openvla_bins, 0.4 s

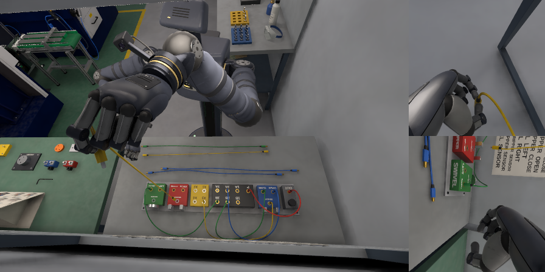R -417 114 1005, -59 70 40, 54 71 -45, 10, tips 18 29 107, 17 66 108, 6 43 74, -10 40 66, -21 39 60. L -146 26 248, -42 90 10, 10 -6 99, 2, tips 19 -33 107, 20 -56 108, 6 -45 63, -10 -43 56, -22 -42 51. Base. Camera 1053, -8 -49 -87

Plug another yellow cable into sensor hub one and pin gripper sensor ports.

128 128 128 128 128 128 28 128 128 128 128 128 128 128 128 128 128 128 128 128 128 128 128 128 128 128 128 128 0 128 128 128 128 128 128 128 128 128 128 128 128 128 128 128 128 128 128
